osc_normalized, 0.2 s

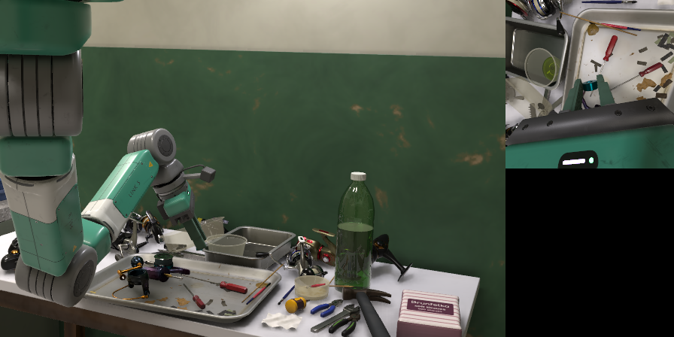R 550 61 850, 34 -32 -88, -87 -46 -16, 27. Camera -611 -563 1236, 90 39 -17, 41 -91 3

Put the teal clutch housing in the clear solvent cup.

[0.124, 0.016, 0.030, -0.019, 0.052, 0.218, 1.00]
